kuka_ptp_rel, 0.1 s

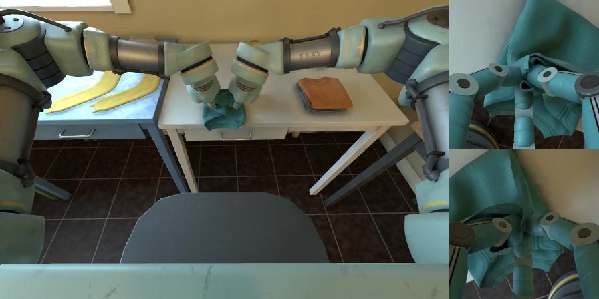R joints 102 21 -107 105 -143 87 36, 595 -59 889, 57 0 -82, -71 -50 -49, 3, tips 0 -10 145, 9 4 144, -8 4 144. L joints 101 21 -105 105 -145 89 35, 595 60 890, 57 0 -82, 72 -49 49, 4, tips 0 11 145, 8 -4 144, -8 -5 144. Torso joints 261. Base. Head 0 54. Camera 99 0 1286, 58 0 -82, 0 -100 0

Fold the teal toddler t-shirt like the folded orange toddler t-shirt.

R: PTP_REL {A1 -0.52, A2 -0.02, A3 -0.54, A4 1.08, A5 -1.64, A6 0.32, A7 1.42}
R: GRIP(0.0)
L: PTP_REL {A1 -0.60, A2 -0.02, A3 -0.67, A4 1.11, A5 -1.82, A6 0.29, A7 1.47}
L: GRIP(0.0)
